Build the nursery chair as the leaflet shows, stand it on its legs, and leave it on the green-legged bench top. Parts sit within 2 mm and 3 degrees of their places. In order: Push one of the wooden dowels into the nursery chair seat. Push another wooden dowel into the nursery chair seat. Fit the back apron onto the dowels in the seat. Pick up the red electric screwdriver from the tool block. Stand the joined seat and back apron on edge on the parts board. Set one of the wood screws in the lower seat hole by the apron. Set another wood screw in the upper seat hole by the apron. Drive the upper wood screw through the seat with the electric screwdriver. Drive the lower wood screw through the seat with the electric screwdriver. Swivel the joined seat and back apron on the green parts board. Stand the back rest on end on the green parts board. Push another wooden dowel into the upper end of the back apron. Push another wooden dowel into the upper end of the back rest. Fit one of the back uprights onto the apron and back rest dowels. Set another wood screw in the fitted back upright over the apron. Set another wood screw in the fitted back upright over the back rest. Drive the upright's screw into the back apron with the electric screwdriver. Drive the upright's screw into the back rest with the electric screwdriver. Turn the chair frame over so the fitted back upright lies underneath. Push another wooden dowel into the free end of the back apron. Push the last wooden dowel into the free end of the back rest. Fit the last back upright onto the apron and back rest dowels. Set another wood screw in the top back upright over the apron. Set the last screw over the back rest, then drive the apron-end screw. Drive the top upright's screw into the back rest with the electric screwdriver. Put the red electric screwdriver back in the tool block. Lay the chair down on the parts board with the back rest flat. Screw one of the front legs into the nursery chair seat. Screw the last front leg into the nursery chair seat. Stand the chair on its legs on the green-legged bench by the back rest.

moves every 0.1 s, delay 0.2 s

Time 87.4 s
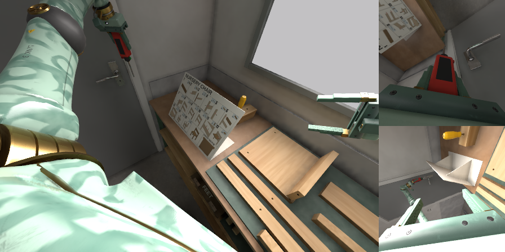C549 R592568321422537550531593480098e622557221 L420555421506596527402501521042e427519337 E533549

hold
hold
hold
E499500
E486501
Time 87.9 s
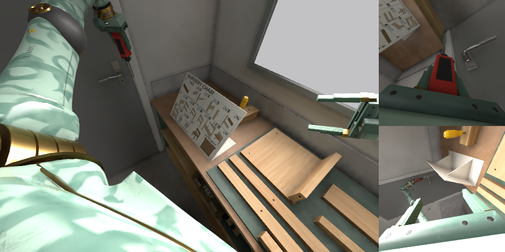C549 R592568321422537550531593480098e622557222 L420555421506596527402500521042e427519336 E533549

E460501
E425502
E392502
E368502
E357502
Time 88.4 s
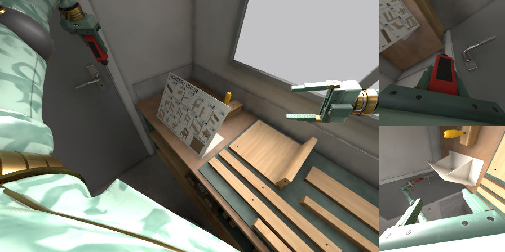C549 R574568336414537535535593486098e622557245 L387555403501596527400500503042e409519321 E523550

E359502
E374502
E402502
E438501
hold
